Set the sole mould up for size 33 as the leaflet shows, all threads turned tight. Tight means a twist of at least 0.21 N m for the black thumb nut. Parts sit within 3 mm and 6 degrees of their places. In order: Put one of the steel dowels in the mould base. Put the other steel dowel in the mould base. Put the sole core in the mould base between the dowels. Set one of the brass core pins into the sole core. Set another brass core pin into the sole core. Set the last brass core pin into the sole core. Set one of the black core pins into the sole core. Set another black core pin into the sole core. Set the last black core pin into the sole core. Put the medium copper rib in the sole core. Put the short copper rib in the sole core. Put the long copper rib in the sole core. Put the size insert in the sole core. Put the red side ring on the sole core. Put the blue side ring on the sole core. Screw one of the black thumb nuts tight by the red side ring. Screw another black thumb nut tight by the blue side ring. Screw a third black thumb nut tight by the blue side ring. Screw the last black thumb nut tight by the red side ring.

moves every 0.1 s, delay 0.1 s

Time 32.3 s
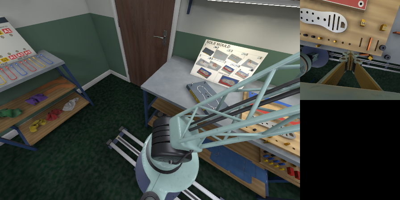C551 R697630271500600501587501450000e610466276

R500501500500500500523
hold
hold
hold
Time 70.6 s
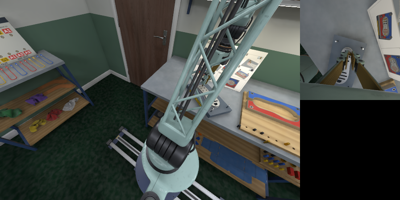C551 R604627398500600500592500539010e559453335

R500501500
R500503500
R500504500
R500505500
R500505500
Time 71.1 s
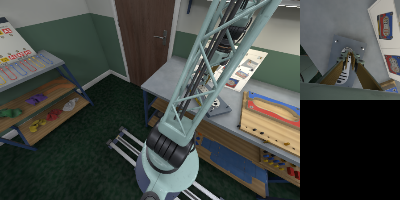C551 R604628398500600500592500539010e559454336

R500505501
R500505500
R500505500
R500504500
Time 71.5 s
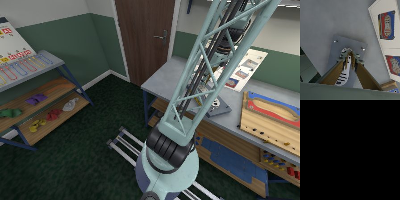C551 R604631398500600500592500539010e560455338

R500504500
R500503500
R500500500
hold
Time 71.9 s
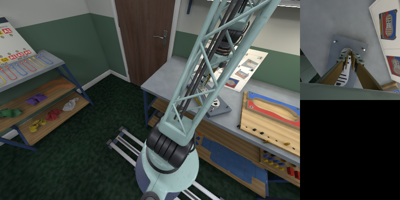C551 R604632398500600500592500539010e561455338

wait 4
R500500500500500500521
hold
hold
hold
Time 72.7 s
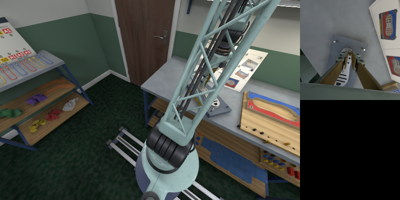C551 R604632398500600500592500539028e561455338

hold
hold
R501490500
R502481498
R509480486
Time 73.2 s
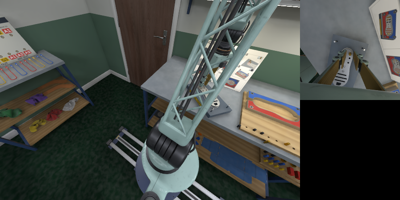C551 R604629398500600500592500539031e559453335

R519486474500499500500
R527493464
R529499460499499500500
R531502459
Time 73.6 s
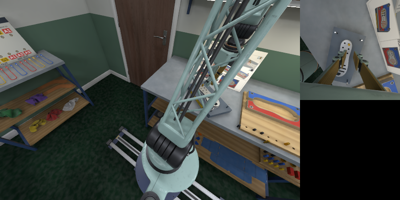C551 R613624386500600501592500540031e562451326

R531501458499499499500
R531502458499498499500
R530503458498498499500
R531502459
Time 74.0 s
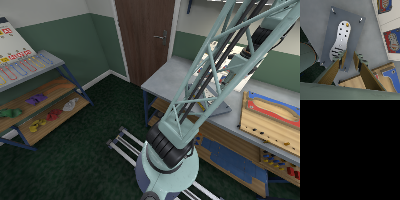C551 R626624368499600502591500542032e568450318

R531502459497499498500
R531502458497498498500
R530502458
R531502458498499499500
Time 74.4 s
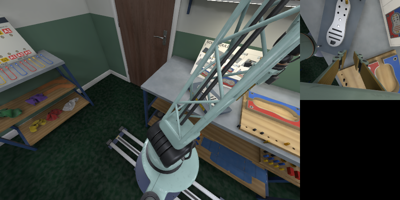C551 R642625348499600502590500544031e574451311

R531503458498499499500
R531503458498499499500
R530502459498498498500
R530502459
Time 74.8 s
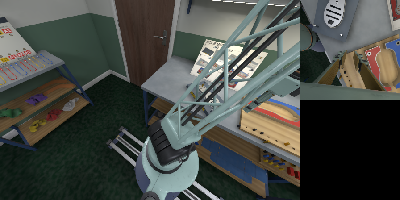C551 R653626333498600502589500546031e582453303

R531502458497499498500
R532503458497499499500
R531503459498498499500
R531502458
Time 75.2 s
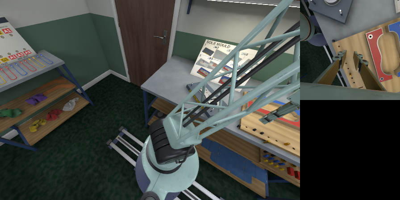C551 R667626315499600502588500548031e590456295

R530502458498499499500
R530503460498499499500
R528503464
R520506474498499498500
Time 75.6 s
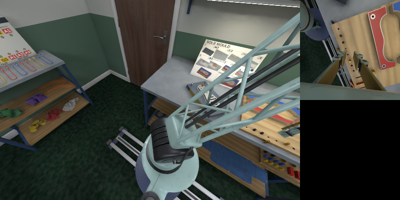C551 R680627297499600502587500550031e599460287

R512508485
R505505493
hold
R500500500
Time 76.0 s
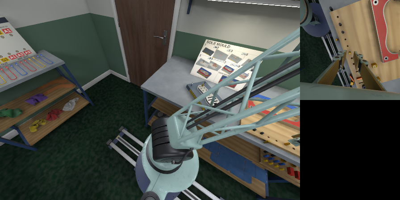C551 R684629291500600501586500550031e601461286

hold
R500501500
hold
hold
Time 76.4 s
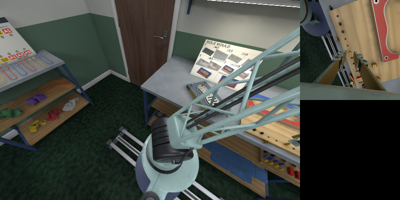C551 R684629291500600500586500550031e601461286

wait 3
R500506500
R500513500
R501516500
R500515500
